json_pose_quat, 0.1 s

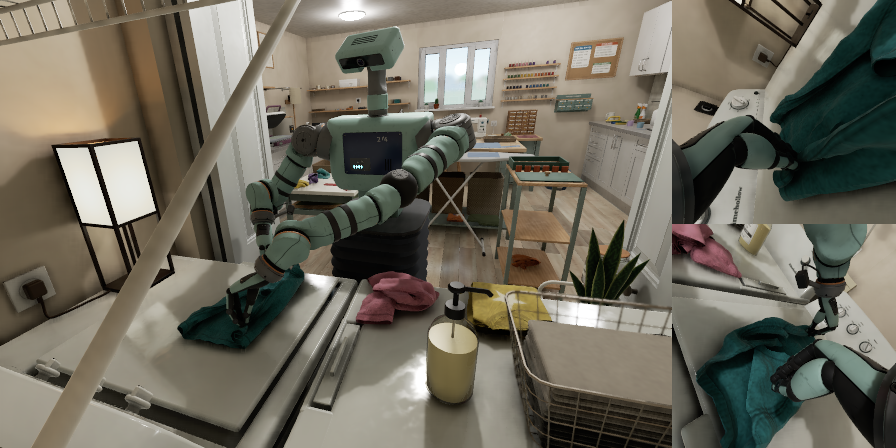R 405 -199 61, 0 0 -100, 90 43 0, 0, tips 13 38 104, 19 44 106, 4 40 104. L 615 -132 45, 29 -1 -96, -39 91 -12, 0, tips 14 -34 106, 19 -44 106, 4 -40 105. Base. Camera 1065 296 470, -86 -38 -35, -38 92 -6
{"right": {"position": [0.405, -0.199, 0.061], "rotation": [0.001, -0.536, -0.845, -0.001], "gripper": 0.000, "thumb": [0.013, 0.038, 0.104], "index": [0.019, 0.044, 0.106], "middle": [0.004, 0.040, 0.104]}, "left": {"position": [0.615, -0.132, 0.045], "rotation": [0.143, -0.206, 0.967, -0.034], "gripper": 0.000, "thumb": [0.014, -0.034, 0.106], "index": [0.019, -0.044, 0.106], "middle": [0.004, -0.040, 0.105]}, "base": [0.000, 0.000, 0.000]}

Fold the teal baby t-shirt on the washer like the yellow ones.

{"right": {"position": [0.408, -0.197, 0.062], "rotation": [0.001, -0.523, -0.853, -0.001], "thumb": [0.012, 0.031, 0.104], "index": [0.019, 0.049, 0.106], "middle": [0.003, 0.047, 0.106]}, "left": {"thumb": [0.016, -0.065, 0.093], "index": [0.016, -0.027, 0.098], "middle": [0.004, -0.032, 0.101]}}
